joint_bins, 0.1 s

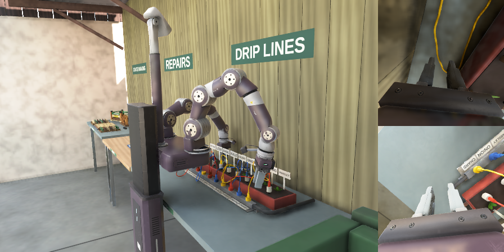R joints 61 16 37 100 -1 41 -29, 204 -449 181, -12 19 -97, 52 85 10, 32. L joints 14 66 17 56 0 40 86, 562 312 44, 2 0 -100, -98 -18 -2, 29. Torso joints 797. Base. Camera -580 -1331 636, 46 87 -17, 88 -47 -4

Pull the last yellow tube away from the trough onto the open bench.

128 128 128 128 128 128 128 87 128 134 126 123 128 129 128 80 128 128 128 128
